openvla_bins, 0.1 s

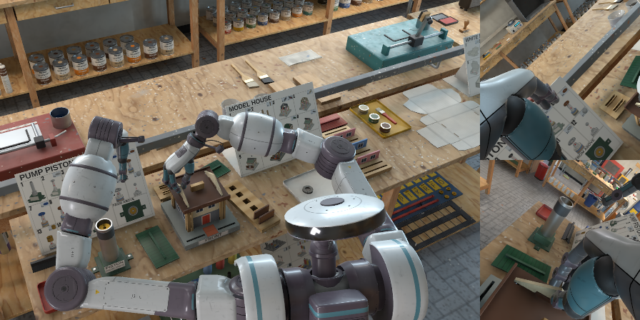R -212 91 1799, -5 77 64, -88 27 -38, 1, tips 21 47 153, 34 68 155, 9 68 154. L -392 9 1713, -3 75 66, 16 65 -74, 119, tips 22 14 152, 30 -130 154, 6 -130 154. Camera 1449, 3 -75 -66

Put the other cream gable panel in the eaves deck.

128 128 128 128 128 128 0 128 128 128 128 128 128 128 128 128 128 128 128 128 128 128 255 128 128 128 128 128 128 128 128 128
